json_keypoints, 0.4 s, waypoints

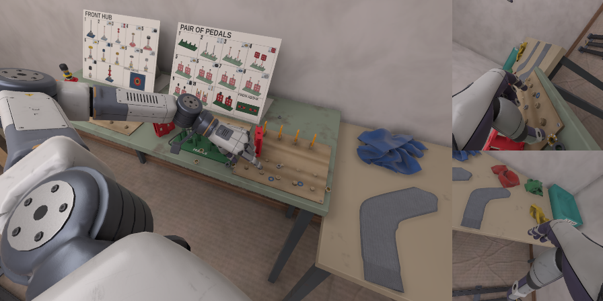R 426 -440 254, 0 0 -100, 100 0 0, 96, tips 15 -12 123, 21 106 124, 4 106 125, -13 107 122, -28 104 102. L 434 333 48, 39 -29 -87, -14 92 -37, 53, tips 15 0 124, 15 -93 126, 7 -43 74, -10 -40 66, -22 -39 59. Base. Head 47 46. Camera 105 59 534, 47 51 -72, 74 -68 0
{"right": {"points": [425.7, -440.1, 373.9, 367.7, -440.1, 254.0, 483.7, -440.1, 253.9], "thumb": [15.0, -12.0, 123.1], "index": [21.1, 105.7, 124.2], "middle": [4.0, 106.3, 125.3], "ring": [-12.5, 106.7, 121.6], "little": [-28.1, 104.4, 102.2]}, "left": {"points": [387.0, 367.7, 152.6, 428.8, 366.0, 34.3, 439.2, 299.3, 61.3], "thumb": [15.1, -0.5, 124.3], "index": [15.4, -93.1, 125.8], "middle": [6.5, -43.3, 73.9], "ring": [-9.8, -39.9, 66.0], "little": [-21.5, -39.2, 59.3]}, "base": [0.0, 0.0, 0.000], "head": [0.828, 0.800]}

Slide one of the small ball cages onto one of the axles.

{"right": {"points": [425.4, -440.1, 374.0, 367.3, -440.1, 254.0, 483.3, -440.1, 254.0], "thumb": [14.9, -12.0, 123.1]}, "left": {"points": [388.5, 361.0, 138.5, 430.4, 359.3, 20.5, 440.7, 293.0, 47.2], "thumb": [15.7, -0.6, 124.3], "index": [15.5, -92.7, 125.6], "middle": [6.5, -43.3, 74.1], "ring": [-9.8, -40.2, 65.5], "little": [-21.4, -39.3, 59.3]}, "base": [-0.1, 0.1, 0.000]}
